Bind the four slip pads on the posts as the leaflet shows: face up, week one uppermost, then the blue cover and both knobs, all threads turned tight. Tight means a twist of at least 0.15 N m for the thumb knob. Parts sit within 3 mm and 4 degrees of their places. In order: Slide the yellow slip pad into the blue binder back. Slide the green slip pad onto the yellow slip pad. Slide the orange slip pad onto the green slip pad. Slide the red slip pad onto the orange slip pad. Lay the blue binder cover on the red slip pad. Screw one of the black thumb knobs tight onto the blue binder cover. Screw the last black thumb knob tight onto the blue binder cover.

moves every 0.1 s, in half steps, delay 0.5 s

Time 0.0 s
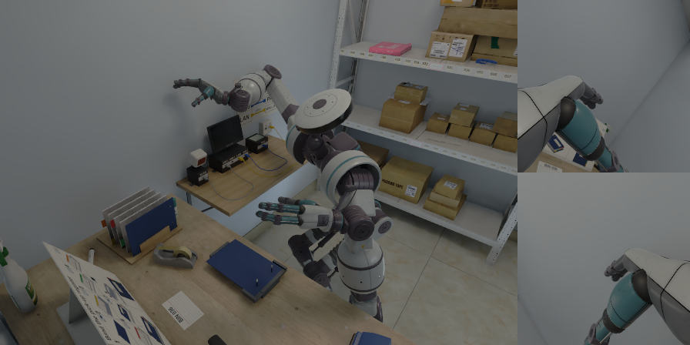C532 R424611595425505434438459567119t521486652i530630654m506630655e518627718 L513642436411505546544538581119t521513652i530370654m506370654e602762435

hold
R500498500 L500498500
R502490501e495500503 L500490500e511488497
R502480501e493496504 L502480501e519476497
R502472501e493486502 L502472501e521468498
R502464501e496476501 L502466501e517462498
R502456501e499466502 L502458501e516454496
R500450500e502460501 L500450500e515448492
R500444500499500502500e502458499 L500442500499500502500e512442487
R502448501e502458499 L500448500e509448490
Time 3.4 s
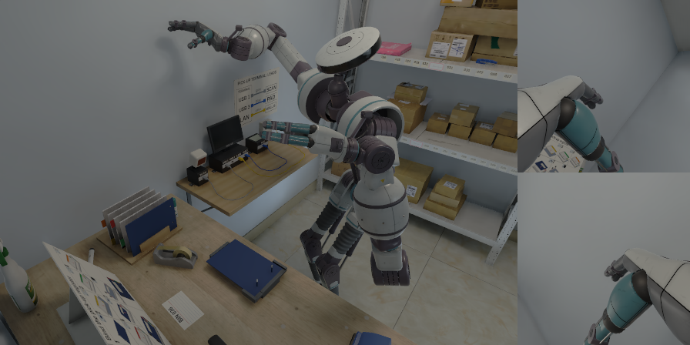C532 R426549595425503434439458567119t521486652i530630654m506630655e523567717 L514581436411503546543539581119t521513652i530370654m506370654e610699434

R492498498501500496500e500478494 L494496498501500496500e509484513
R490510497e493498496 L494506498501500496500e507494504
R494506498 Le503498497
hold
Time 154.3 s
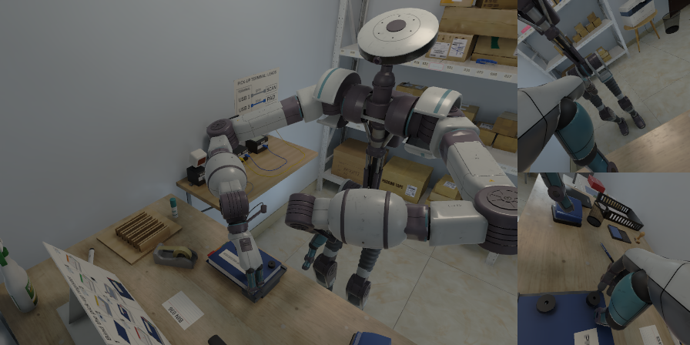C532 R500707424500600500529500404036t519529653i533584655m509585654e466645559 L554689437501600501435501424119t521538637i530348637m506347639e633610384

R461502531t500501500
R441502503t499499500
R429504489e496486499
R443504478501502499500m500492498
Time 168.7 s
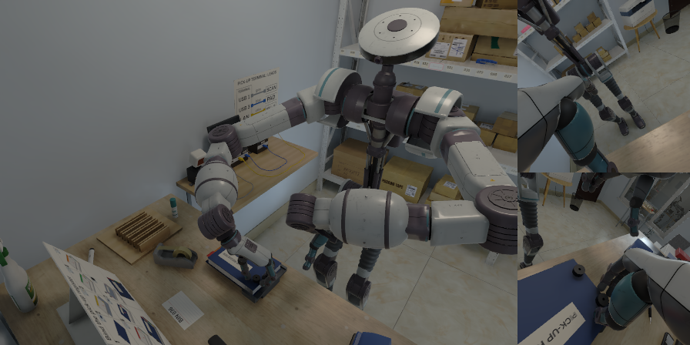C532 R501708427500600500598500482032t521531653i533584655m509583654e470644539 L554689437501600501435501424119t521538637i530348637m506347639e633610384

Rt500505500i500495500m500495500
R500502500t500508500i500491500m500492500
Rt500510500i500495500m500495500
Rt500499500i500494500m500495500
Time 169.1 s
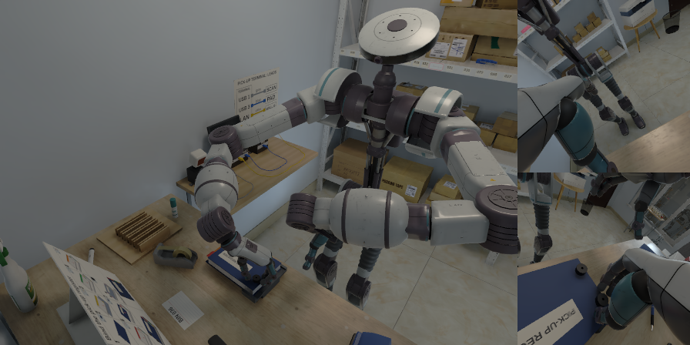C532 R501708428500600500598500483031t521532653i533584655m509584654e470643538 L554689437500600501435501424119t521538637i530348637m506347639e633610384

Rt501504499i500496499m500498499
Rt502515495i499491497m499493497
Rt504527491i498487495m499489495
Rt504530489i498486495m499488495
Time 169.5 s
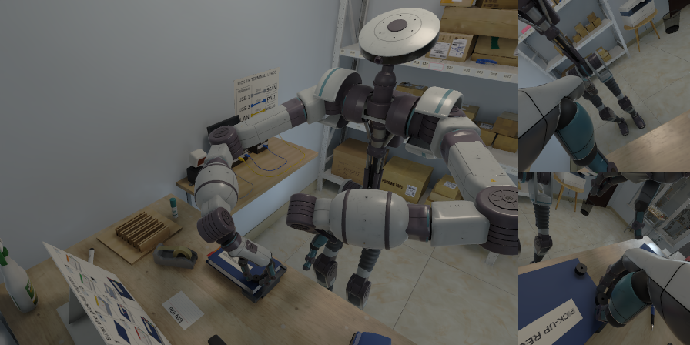C532 R501708428500600500598500483019t521538653i534577655m509577655e470643538 L554689437500600501435501424119t521538637i530348637m506347639e633610384

R500500500500502500500i497485494
R501500501500504500500i497484494
R501500501500506500500
R501500501500510500500t503525491i497485495m500491496
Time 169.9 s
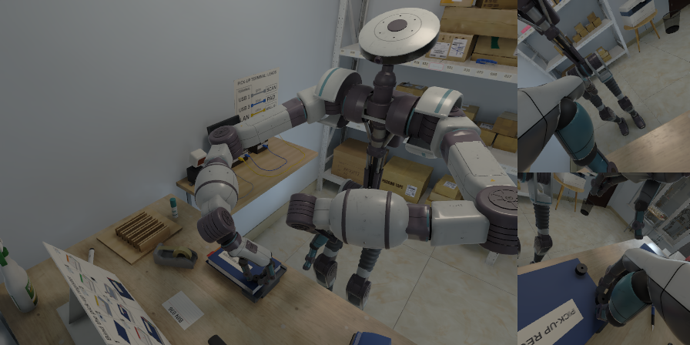C532 R501708428500600500598500483015t521539653i534575655m508573653e470643538 L554689437500600501435501424119t521538637i530348637m506347639e633610384

R501500501500520500500t504528490i497484495m500490496
R501500501500532500500
R500500500499556501500e485496555
R500500500499576501500t506526491i497487495m500491496
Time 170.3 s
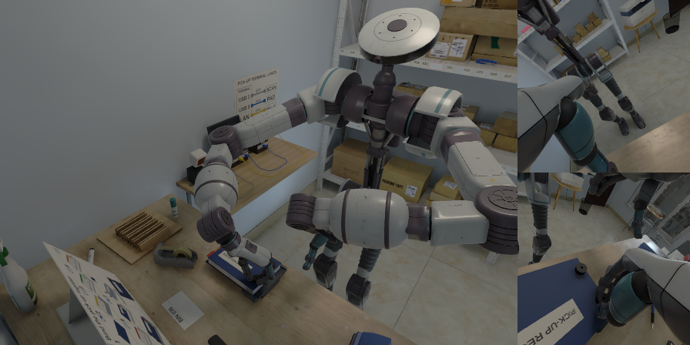C532 R501708428500600500598500480014t521540652i534575654m508573653e470644539 L554689437500600501435501424119t521538637i530348637m506347639e633610384

R501500501499582501500t507525492
R500500500497578500500t509523493i497489496e485486564
R500500500497574500500t511523493e491496552
R500502500497572500500t512522493e505532547
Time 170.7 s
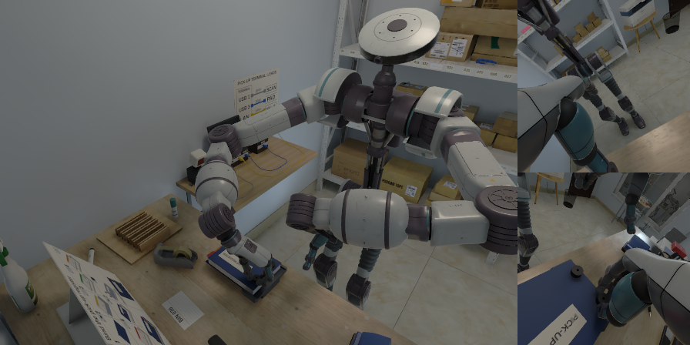C532 R501708428500600501590501455013t518540652i535573655m509573654e468644546 L554689437500600501435501424119t521538637i530348637m506347639e633610384

R501502499499572501500i497491496e523572539
R500500500499570501500t513521494i497492497e534594528
R499500499499556501500e534584517
R499502499499538501500t514522493
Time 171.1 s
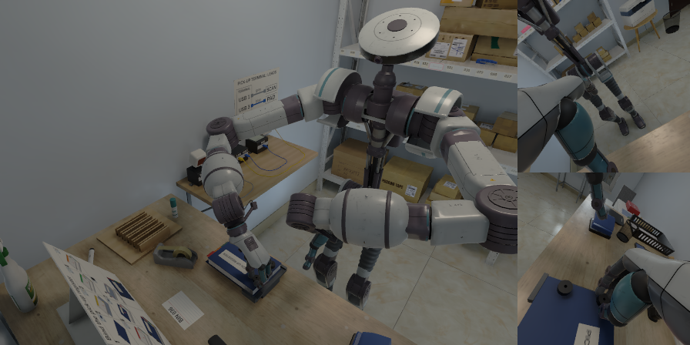C532 R501708428500600501551501414012t515541652i535572654m509575654e465642559 L554689437500600501435501424119t521538637i530348637m506347639e633610384

R499502499500520503500t515522493
hold
hold
hold
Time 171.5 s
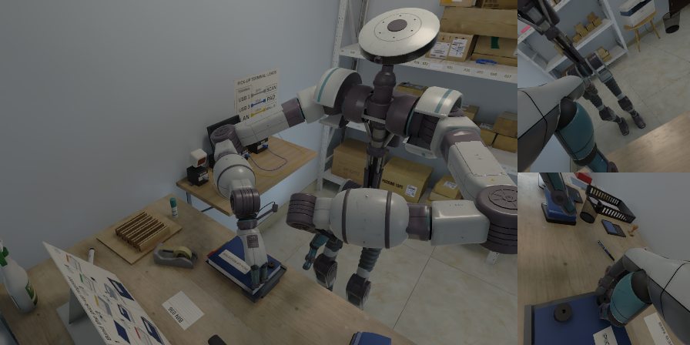C532 R502708428501600500507500400013t515541652i534572654m509576654e470658565 L554690437501600501435501424119t521538637i530348637m506347639e633611384

R497502500501500499500t513518495i498493498m499490496
R496502501501498499500t505507499i499497499m500496499
R496502501500494500500t499500500i500500499m501500500
R496502501501486501500t500499500i500501500m500501500
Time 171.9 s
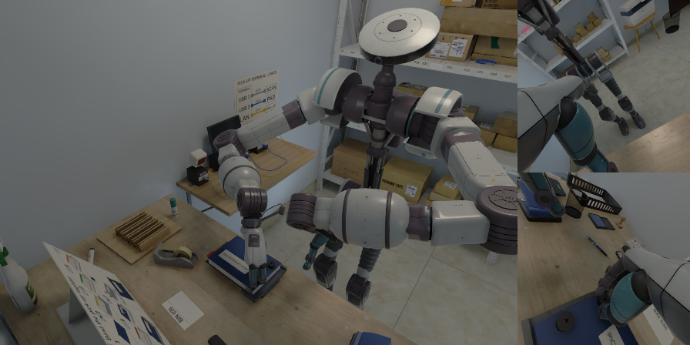C532 R502708428500600499499499400013t516540652i534572654m509576654e471660565 L554689437500600501435501424119t521538637i530348637m506347639e633610384

R496502501501462501500
R497502500501438499500t501499500i499501500m500501500
R496502499501428499500t500497500i499502500m500502500e486464475
R496502499501424499500t501494500i499507500m500506500
R497500500500422497500t506501501i499502500m499501500
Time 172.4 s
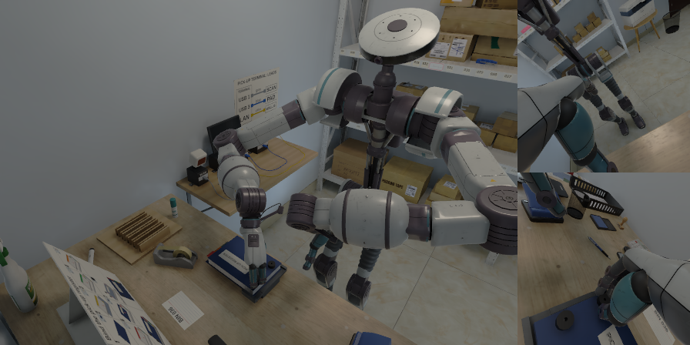C532 R502708428500600500505500400016t515539653i535573654m510578655e471659566 L554689437500600501435501424119t521538637i530348637m506347639e633610384

R500500500501418496500t506505501
R500500497501412499500i500501500m500499500
R501500496501434499500t501506500m500501500
Rt500508498i500496499m500496499
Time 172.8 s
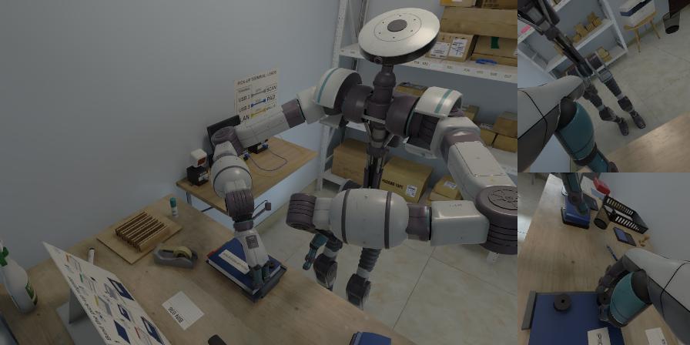C532 R501708428499600500551501414023t516536653i534578654m509581655e469653561 L554689437501600501435501424119t521538637i530348637m506347639e633610384

R500500500501504499500t501519494i499490498m500491497
R501500501501520499500t502529489i498485496m499486495
R501500501500542500500t502528489
R503500500500568500500t504529489i498486496m499487495e489494559
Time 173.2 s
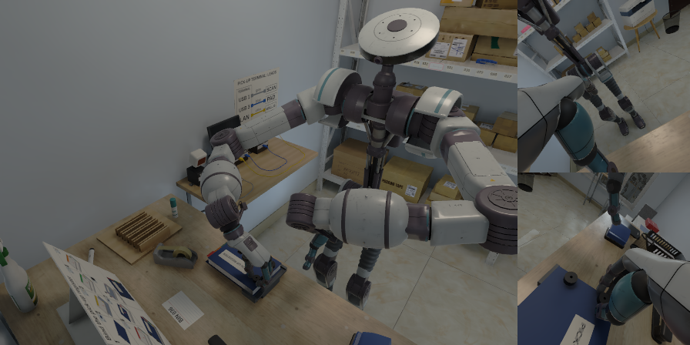C532 R501708428499600499587500451020t522539654i534579654m509580655e471653548 L554689437501600501435501424119t521538637i530348637m506347639e633610384

R503500500499580501500
R503500500499582501500e506530557
R503502497497582500500t508528489e533582546
R500502497497584500500t512527490i497490496e546596534
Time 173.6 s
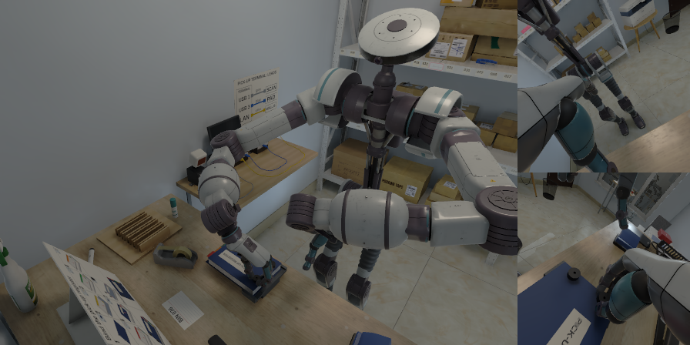C532 R500708429500600501581500442014t521543653i534576654m508577654e470653552 L554689437500600501435501424119t521538637i530348637m506347639e633610384

R497500497499570501500t514525491i497492497m500486494
R497500497500548503500t515524492m500487495
R500500497500524503500t514523492i497489496m500491496
R500500497501510501500t514523492
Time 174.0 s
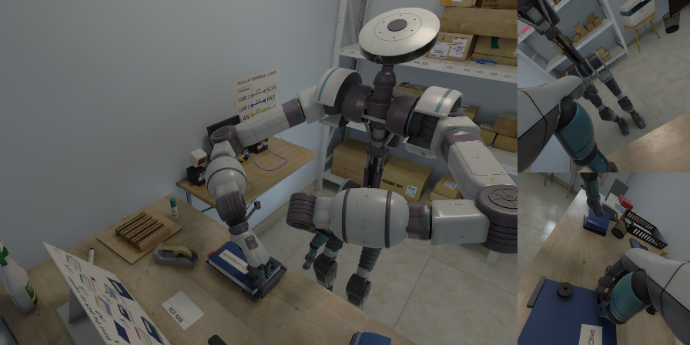C532 R502708429500600501535500406013t514542652i535573654m508579654e472660563 L554689437501600501435501424119t521538637i530348637m506347639e633610384

Rt512523492m499493497
R503500497500500500500
hold
Rt511522493m500495498
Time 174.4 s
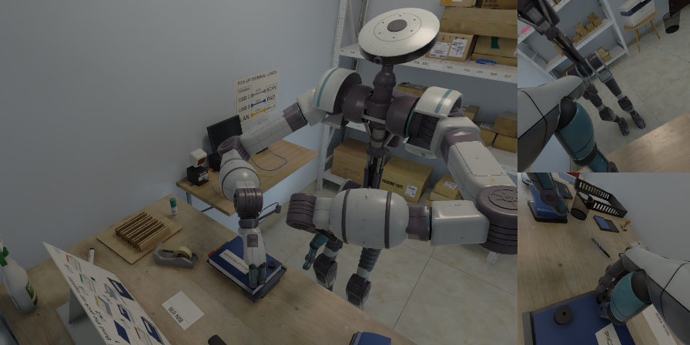C532 R501708429500600500500500400013t517542653i535576654m509575653e476669566 L554689437500600501435501424119t521538637i530348637m506347639e633610384

Rt505511497i498494498m500498499
R501502499501496501500t499500500i500500501m500501500
R501502499501492501500t500499500i500501500
R501502499500488500500m500501500
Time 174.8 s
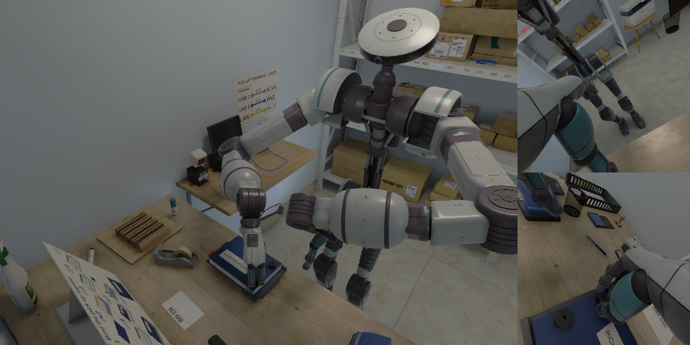C532 R501708429500600500498500400013t519542653i535577655m508574653e476669566 L554689437500600501435501424119t521538637i530348637m506347639e633610384

R500502500501470499500t501500500i500501499m500501500
R500502500501444499500t501499500i500502500m500502500e479464490
R500502500501426499500t501495500i500505500m500506500
R500500500500420497500t501491500i499506500m501510501
R499500499500416497500t502490500i499504500m501510501
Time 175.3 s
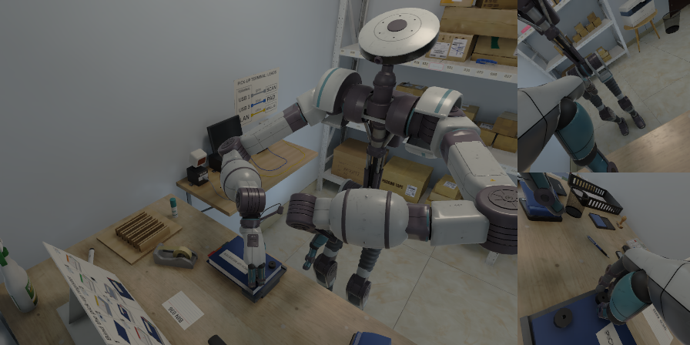C532 R501708429499600500502500400017t518540653i535578655m508575653e476668566 L554689437500600501435501424119t521538637i530348637m506347639e633610384

R497500497500414497500t502492500i499501500m501503501
R499500499501410499500t501503500i499497500m501498500
R499498499501408499500t500510500i499493500m500493500
R500498497501418499500t499513500i500491500m500491500
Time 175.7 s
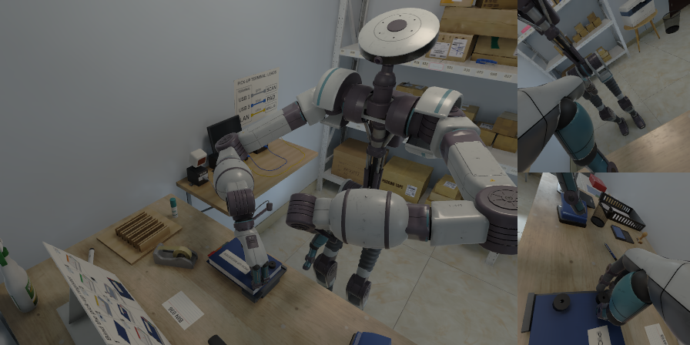C532 R501708429499600500549500413026t520536653i535583655m508582653e473662561 L554689437501600501435501424119t521538637i530348637m506347639e633610384

R500500497503452500500t499506500i500501500m500490500
R500500500503488500500t500503500m500495500
R500500503503512500500t500505498i499495499m500498499e496494507
R499500504503528500500t501516495i499487498m499494497
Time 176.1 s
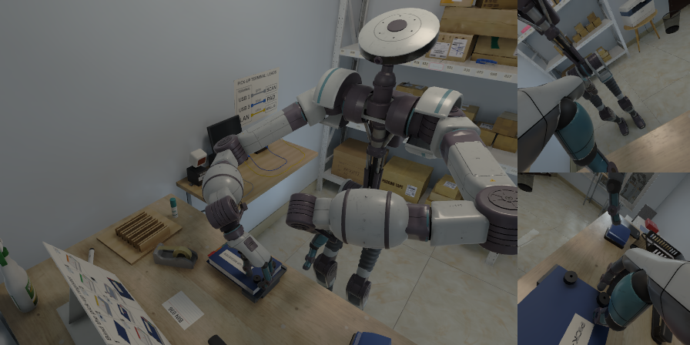C532 R501708428499600499588500453031t522532653i534583655m509584654e474659546 L554689437501600501435501424119t521538637i530348637m506347639e633610384

R499500501501552501500t502523492i499485496m499490495
R500502503500572500500t503524491i498487495m499488494
R500500503499580501500t506527490i497487495m500488494
R500500503499582501500t509528489m499486494
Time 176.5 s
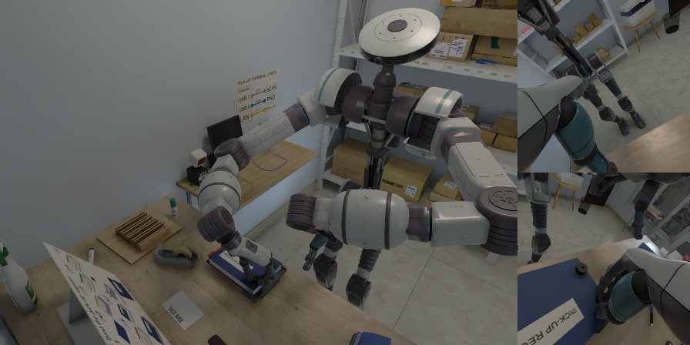C532 R501708428500600499597500477018t521540653i533580655m509577655e475658541 L554689437500600501435501424119t521538637i530348637m506347639e633610384

R499500501497584500500t512528490
R497500500497584500500t514527490
R500500500499582501500
R503500500499576501500t514526490i497485495m500489495
